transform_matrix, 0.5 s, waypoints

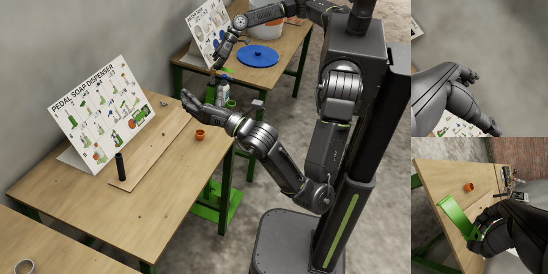R 539 -270 1039, 47 2 -88, -7 100 -2, 21, tips 14 22 104, 20 55 105, 6 55 105, -8 36 47, -18 35 43. L 428 366 1350, 55 -82 16, -83 -56 -6, 81, tips 13 10 103, 18 -89 104, 3 -89 105, -11 -90 102, -24 -88 86. Base. Camera 208 1167 1934, 19 -72 -67, -96 -27 3
right matrix: -0.880 -0.075 0.470 0.539 -0.075 0.997 0.020 -0.270 -0.470 -0.018 -0.883 1.039; gripper: 0.021; thumb: 0.014 0.022 0.104; index: 0.020 0.055 0.105; middle: 0.006 0.055 0.105; ring: -0.008 0.036 0.047; little: -0.018 0.035 0.043
left matrix: -0.140 -0.826 0.546 0.428 0.101 -0.560 -0.822 0.366 0.985 -0.060 0.161 1.350; gripper: 0.081; thumb: 0.013 0.010 0.103; index: 0.018 -0.089 0.104; middle: 0.003 -0.089 0.105; ring: -0.011 -0.090 0.102; little: -0.024 -0.088 0.086
base: 0.000 0.000 0.000

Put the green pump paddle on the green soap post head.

right matrix: -0.939 0.136 0.316 0.576 0.134 0.991 -0.028 -0.356 -0.316 0.016 -0.949 1.009; gripper: 0.006; thumb: 0.016 0.044 0.096; index: 0.018 0.045 0.102; middle: 0.005 0.043 0.100; little: -0.018 0.034 0.043
left matrix: -0.140 -0.826 0.546 0.429 0.101 -0.561 -0.822 0.366 0.985 -0.060 0.161 1.350
